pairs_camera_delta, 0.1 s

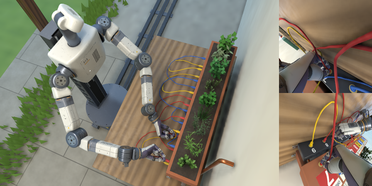R 131 373 1232, 88 46 -15, 38 -48 79, 0, tips 15 47 122, 24 50 125, 4 45 123, -10 42 56, -22 41 51. L 212 257 1390, 96 29 -7, 27 -94 -19, 0, tips 16 -43 124, 25 -57 126, 6 -49 123, -10 -42 62, -22 -40 56. Base. Camera 1422, -10 -42 -90

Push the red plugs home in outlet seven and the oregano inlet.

R: position x=+6 y=+1 z=+2 rotation rx=+0.2 ry=-0.2 rz=-0.1 thumb thumb_x=+3 thumb_y=+16 thumb_z=-7 index index_x=-3 index_y=-10 index_z=-4 middle middle_x=+1 middle_y=-5 middle_z=-3 ring ring_x=+0 ring_y=+0 ring_z=+0 little little_x=+1 little_y=+0 little_z=+1 | L: position x=+10 y=+2 z=+4 rotation rx=+0.1 ry=-0.1 rz=-0.3 thumb thumb_x=-1 thumb_y=-5 thumb_z=-2 index index_x=-2 index_y=+5 index_z=-2 middle middle_x=+1 middle_y=-2 middle_z=+1 ring ring_x=+0 ring_y=+0 ring_z=+0 little little_x=+0 little_y=+0 little_z=+0 | base forward=+0 left=+0 turn_left=+0.0
